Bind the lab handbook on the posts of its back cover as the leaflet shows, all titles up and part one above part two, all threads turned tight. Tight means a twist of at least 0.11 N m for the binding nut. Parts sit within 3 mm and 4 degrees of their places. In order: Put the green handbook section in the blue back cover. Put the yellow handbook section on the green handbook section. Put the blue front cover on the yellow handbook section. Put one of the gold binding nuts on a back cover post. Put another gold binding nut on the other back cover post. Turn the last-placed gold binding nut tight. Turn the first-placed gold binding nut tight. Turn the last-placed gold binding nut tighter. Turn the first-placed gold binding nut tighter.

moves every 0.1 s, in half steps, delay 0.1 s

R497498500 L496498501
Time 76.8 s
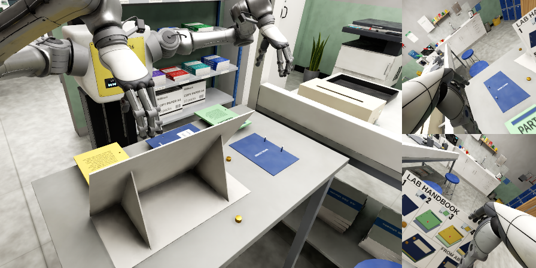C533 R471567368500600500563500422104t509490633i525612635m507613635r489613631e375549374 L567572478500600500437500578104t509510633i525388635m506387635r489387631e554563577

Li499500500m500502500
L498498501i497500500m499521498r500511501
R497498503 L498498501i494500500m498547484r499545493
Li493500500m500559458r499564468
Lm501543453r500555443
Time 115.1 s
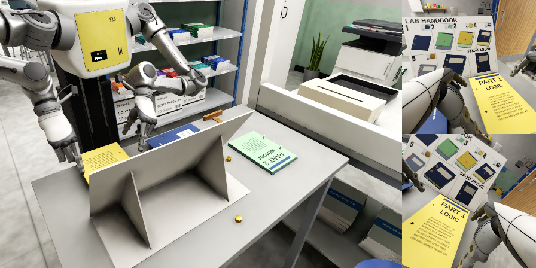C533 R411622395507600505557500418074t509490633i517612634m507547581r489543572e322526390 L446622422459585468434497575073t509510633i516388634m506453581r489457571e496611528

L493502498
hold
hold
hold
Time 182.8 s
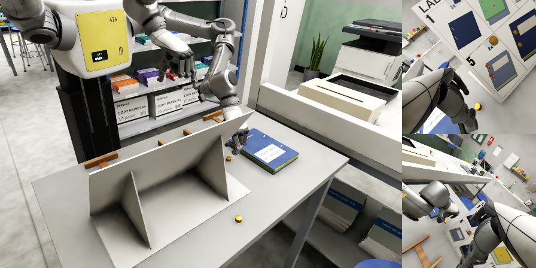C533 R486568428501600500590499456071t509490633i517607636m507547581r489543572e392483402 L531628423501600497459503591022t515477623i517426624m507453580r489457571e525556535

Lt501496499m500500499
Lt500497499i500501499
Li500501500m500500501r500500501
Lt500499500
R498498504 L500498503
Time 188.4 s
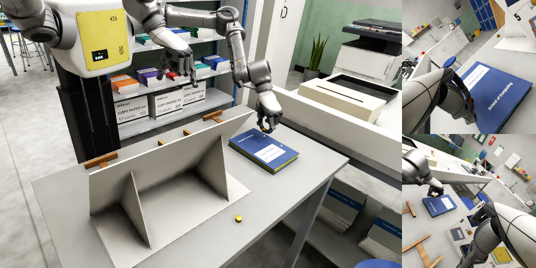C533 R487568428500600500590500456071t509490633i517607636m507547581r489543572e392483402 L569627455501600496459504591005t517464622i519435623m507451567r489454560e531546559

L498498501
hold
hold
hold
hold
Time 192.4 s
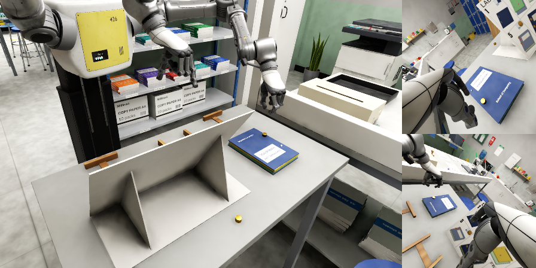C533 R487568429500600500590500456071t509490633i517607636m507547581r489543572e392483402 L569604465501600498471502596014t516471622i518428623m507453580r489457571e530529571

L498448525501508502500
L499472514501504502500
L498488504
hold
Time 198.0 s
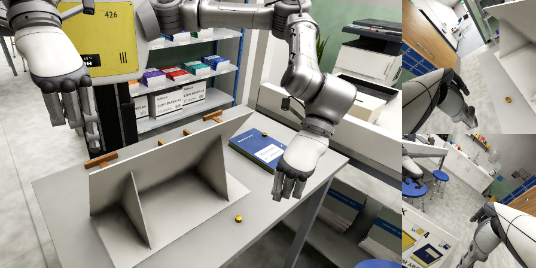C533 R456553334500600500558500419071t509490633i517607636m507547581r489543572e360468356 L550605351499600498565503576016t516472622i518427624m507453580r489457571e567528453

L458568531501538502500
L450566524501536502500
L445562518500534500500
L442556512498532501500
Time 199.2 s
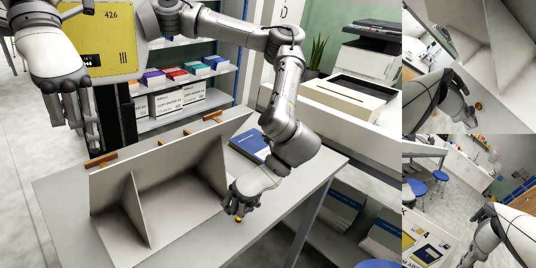C533 R456553334500600500559500419071t509490633i517607636m507547581r489543572e360468356 L532629359497600498591504541016t516472622i518427624m507453580r489457571e564544446

L494530508
L495524507
L497522505
L497520503
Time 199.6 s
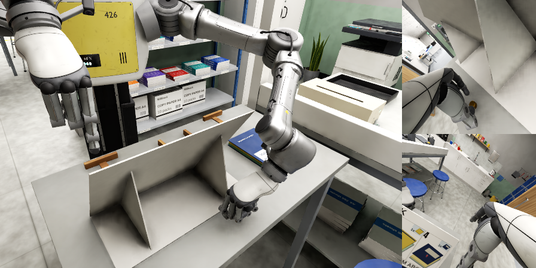C533 R456553334500600500558500419071t509490633i517607636m507547581r489543572e360469356 L531635360497600498591504541016t516472622i518427624m507453580r489457571e564548446

L498518501
L498516501
hold
L497502503
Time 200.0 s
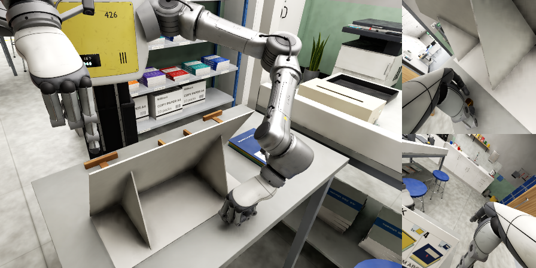C533 R456553334500600500558500419071t509490633i517607636m507547581r489543572e360469356 L531639360497600498591504541016t516472622i518427623m507453580r489457571e563550446

Lt500499501i500501500
Lt500496501i500505500
hold
Lt501496500i501505500
Lt501495500i501505500
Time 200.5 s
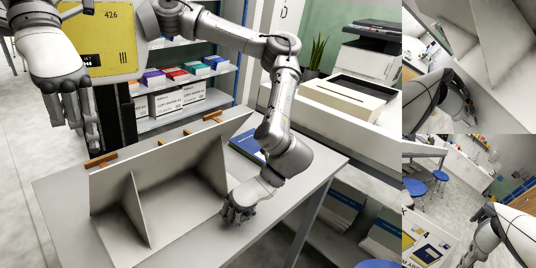C533 R456553334500600500559500419071t509490633i517607636m507547581r489543572e360469356 L531639360497600498591504541011t516469622i518431624m507453580r489457571e563550446

Li501505500
Lt501496500i500505500
Lt501496500i500505500
L498500501t500499500i500501500
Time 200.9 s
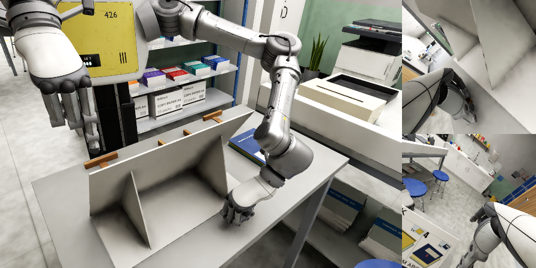C533 R456553334500600500558500419071t509490633i517607636m507547581r489543572e360469356 L531639360497600498591504541005t517465622i519435624m507453580r489457571e563550446

Lt500496499i500503498m500500499r500500499
Lt500493498i501506497m500500496r500500497
Lt500493498i501507497
Lt500493498i501507497m500500497r500500497
Lt500493498m500500497r500500497
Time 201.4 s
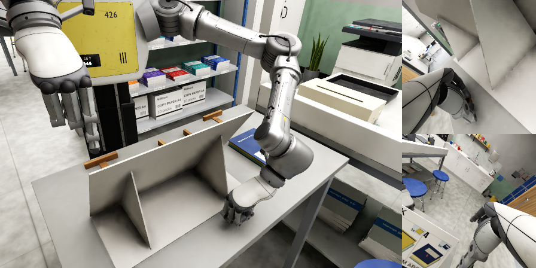C533 R456553334500600500558500419071t509490633i517607636m507547581r489543572e360469356 L531639360497600498591504541003t517464622i519436623m507453576r489457568e563550446

Lt500493498m500500497r500500497
Lt500493498m500500497r500500497
Lt500493498m500500497r500499497
L498496501
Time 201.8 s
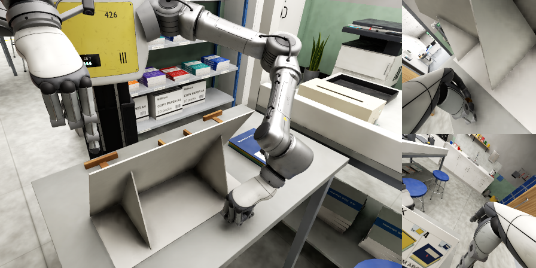C533 R456553334500600500559500419071t509490633i517607636m507547581r489543572e360469356 L531639360497600498591504541003t517464622i519436623m507453573r489456565e563550446

L498482501t500493498m500500497r500499497
L497462503t500494498i501506498m500500497e503478495
L501436507t500496499i501503499m500499498r500499498
L508422519500496500500t500497499m500499500r500499500
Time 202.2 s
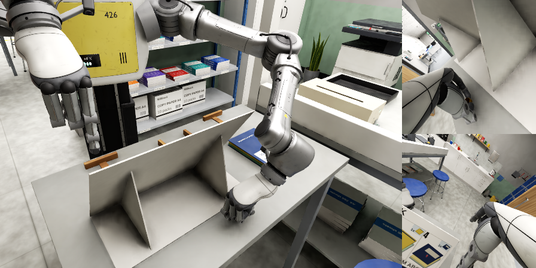C533 R456553334500600500558500419071t509490633i517607636m507547581r489543572e360469356 L531636360497600498591504541003t517464622i519436623m507453570r489455562e564548446

L529438549500488500500t500497499m500499502r500499501
L546462576500482500500t500496499i500504499e526460580
L558484593501478502500t500495498i500505498m500500501e524466593
L561492596501476502500t500494498m500500499r500500499e518468592
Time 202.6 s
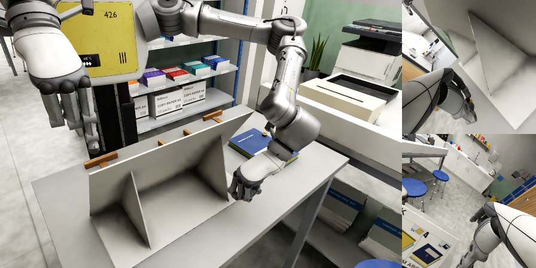C533 R456553334500600500558500419071t509490633i517607636m507547581r489543572e360468356 L538623371497600498587503549004t517464622i519436624m507452570r489454562e570536464

L559498597501476502500t500493498i501506497m500500498e515472592
L558496595500476500500t500493498i501507497r500499498
L558498595502476499500t500493498m500500498
L556500594503478500500t500492498
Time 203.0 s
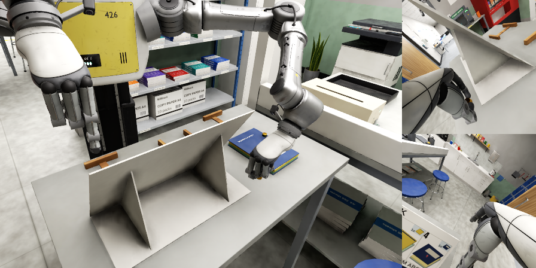C533 R456553334500600500559500419071t509490633i517607636m507547581r489543572e360469356 L551623391497600497577504564004t517464622i519437623m507452569r489454561e571529484

L558498595501478502500t500492498
L558498595500476500500t500492497
L558498595500476500500t500494498i501506498
L556498594502478499500t500495498i501505498
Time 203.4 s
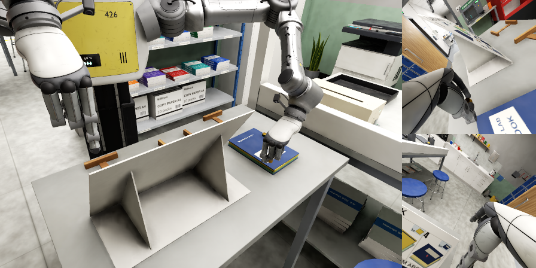C533 R456553334500600500559500419071t509490633i517607636m507547581r489543572e360469356 L563623410498600497565504576003t517464622i519436623m507452568r489453560e569522501

L559500594502478499500t500494498i501506498
L556504594500478500500t500495498i501505498
L551510585500478500500t500494498i501506498
L545516575501482502500t500494498i501505498
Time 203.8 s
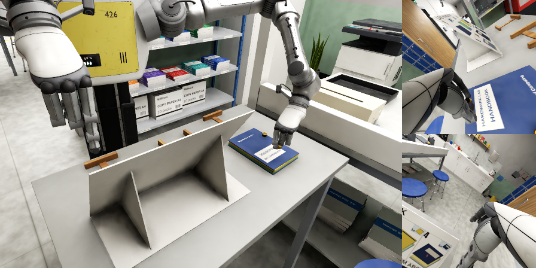C533 R456553334500600500558500419071t509490633i517607636m507547581r489543572e360469356 L575624429498600496552504585004t517464622i519436624m507452568r489453560e565516512

L534516555503486500500t500494498i501506498
L522512539502490499500t499496499i500504499m500500501
L510506521t499497499i500503499m500500502r500501502
Lt499497499m500500503r500501503
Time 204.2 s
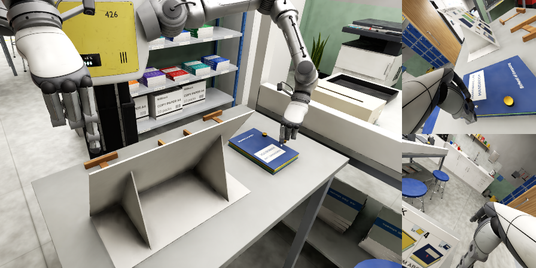C533 R456553334500600500558500419071t509490633i517607636m507547581r489543572e360469356 L582627440499600497544504590004t517464622i519436624m507452568r489453560e564516514

Lt500497499r500501503
Lt500496499m500501502r500501502
Lt500496499
Lt500496499m500500501
Lt499496499m500500501
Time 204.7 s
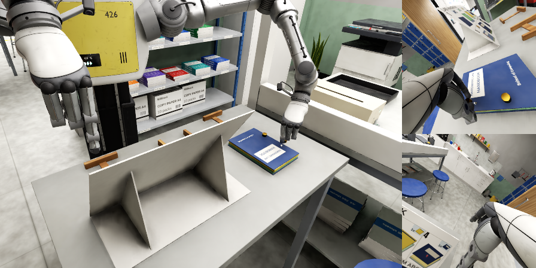C533 R456553334500600500558500419071t509490633i517607636m507547581r489543572e360469356 L582627440499600497544503590004t517464622i519436624m507453571r489455564e564516514

L497498500t499497499
Lt499497499
L497496500t499497498
Lt499496498
Lt499496499
L497502500t499496499
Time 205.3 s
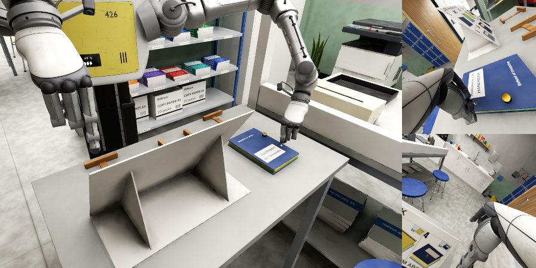C533 R456553334500600500558500419071t509490633i517607636m507547581r489543572e360469356 L582627440499600497544503590004t517465622i519436624m507453572r489455564e564516514

L496508498t499496499
L495512497t499496499e507510486
L496512498t499496499
L496508498t499496499
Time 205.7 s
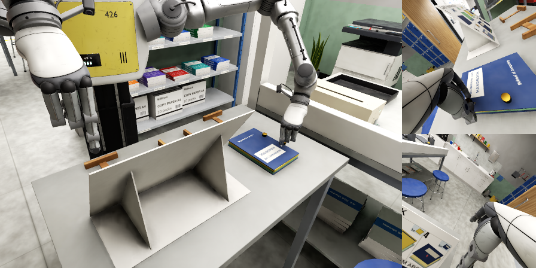C533 R456553334500600500558500419071t509490633i517607636m507547581r489543572e360469356 L582629439499600497544503590004t517464622i519436624m507453572r489455564e565517513

L496506501t499497499
L497506503t499497499
L498506501t499497499
L498504501t499498499i500502499
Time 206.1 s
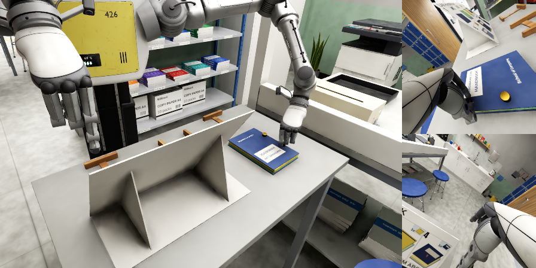C533 R456553334500600500558500419071t509490633i517607636m507547581r489543572e360469356 L582632439499600497544503590004t517464622i519436624m507453572r489455564e565518512

Lt500500501i500500501
Lt500501500i500499500
Li500498500
Lt500502500
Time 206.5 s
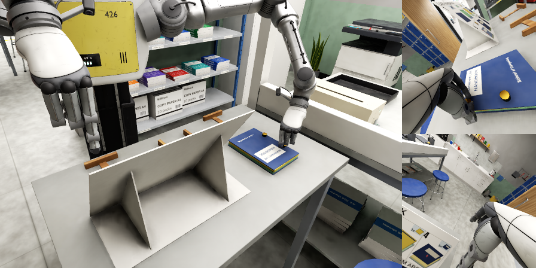C533 R456553334500600500558500419071t509490633i517607636m507547581r489543572e360469356 L582632439499600497544503590004t517465622i519436624m507453572r489455564e566518512

Lt499505500i499494500m500500504r500501503
Lt499506500i499493500m500500506r500501505
L497498500t499504500m500500506r500501506
Lm500500504
